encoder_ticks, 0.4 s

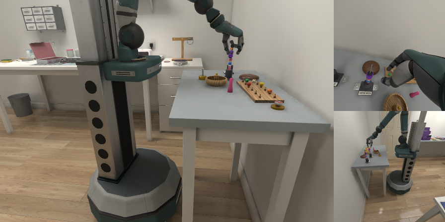R joints -8 0 135 3 29, 504 94 935, 10 31 -95, 97 -25 2, 13, tips 15 27 125, 15 67 125, 7 43 71. Torso joints 526. Base. Camera 477 -845 1033, -27 88 -39, 96 28 -3
1954,2047,3584,2085,2376,13,15,27,125,15,67,125,7,43,71,526,0,0,2048

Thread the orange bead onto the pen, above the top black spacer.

2077,2154,3514,2046,2384,13,15,27,125,15,67,125,7,43,74,526,0,0,2048
